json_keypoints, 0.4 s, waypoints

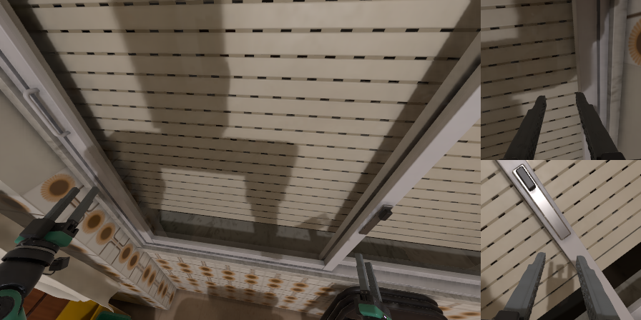R 536 -342 1288, 98 -19 2, -13 -75 -65, 43. L 515 483 1506, 98 20 8, -20 98 2, 42. Base. Head 8 38. Camera 285 12 1848, 78 11 -61, 14 -99 0
{"right": {"points": [418.4, -319.0, 1285.1, 540.3, -317.9, 1308.0, 532.1, -365.3, 1267.3]}, "left": {"points": [398.3, 458.4, 1497.0, 509.2, 512.7, 1506.8, 521.8, 452.4, 1505.4]}, "base": [0.0, 0.0, 0.000], "head": [0.144, 0.662]}

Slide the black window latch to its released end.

{"right": {"points": [425.6, -369.2, 1385.0, 546.6, -346.3, 1392.6, 544.5, -402.0, 1380.5]}, "left": {"points": [420.0, 507.5, 1584.3, 527.4, 559.5, 1614.9, 539.5, 505.1, 1614.2]}, "base": [0.0, -0.2, 0.000]}
